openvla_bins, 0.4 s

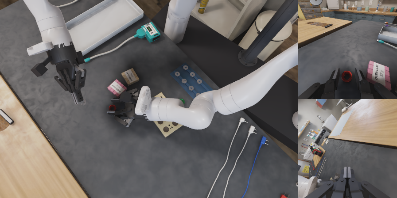R -208 -10 696, 26 94 23, -78 7 62, 0. L -116 27 833, -85 -3 53, 25 -90 36, 38. Camera 819, 6 -36 -93

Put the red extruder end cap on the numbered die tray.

128 128 128 128 128 128 0 128 128 130 128 128 128 47
